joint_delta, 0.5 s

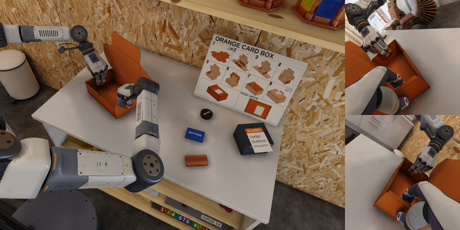R joints 49 26 -61 83 84 -61 -49, 535 -10 53, 1 11 -99, 3 99 11, 4, tips 15 39 122, 23 58 124, 6 58 124, -10 43 57, -22 42 52. L joints 52 44 -63 79 101 -68 -73, 542 201 44, 1 -2 -100, 5 100 -2, 4, tips 15 -37 124, 23 -56 124, 6 -56 123, -10 -43 55, -22 -42 51. Torso joints 691. Base. Camera 124 -576 823, 52 38 -77, 67 -74 8

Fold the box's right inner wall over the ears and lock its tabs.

R487489498470500512473496t500507498i500496499m500497499r500500499l500500500 L499494498487502496495496t504482493i499508497m499505498r500500501l500501501 B500500500
